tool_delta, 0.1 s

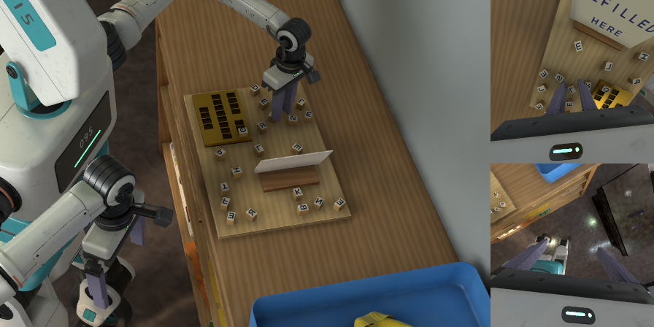R -142 1197 705, 0 100 0, -37 0 -93, 128. L 185 1435 1312, -1 100 0, -71 -1 -70, 29. Base. Camera 1507, 5 78 62, 100 -7 0

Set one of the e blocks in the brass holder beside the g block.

R500500500 L519455503500501466500 B500500500
